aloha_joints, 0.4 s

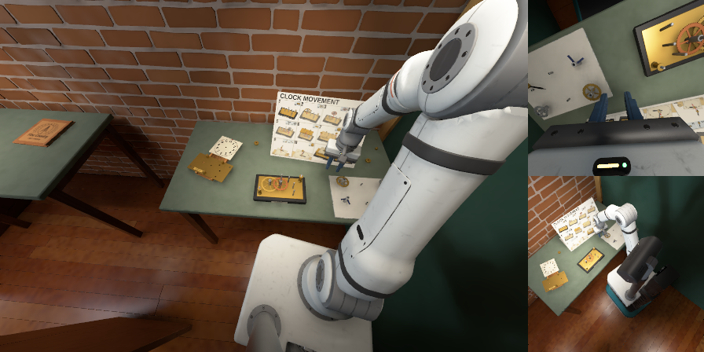R joints -2 17 124 1 39 6, 472 15 139, -1 1 -100, 8 100 1, 30. Torso joints 469. Base. Camera -8 169 708, 53 15 -83, 27 -96 0
[-0.030, 0.304, 2.169, 0.015, 0.678, 0.103, 0.27, 0.469, 0.000, 0.000, 0.000]

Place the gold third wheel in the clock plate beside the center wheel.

[0.122, 0.442, 2.127, -0.003, 0.580, -0.230, 0.27, 0.469, 0.000, 0.000, 0.001]
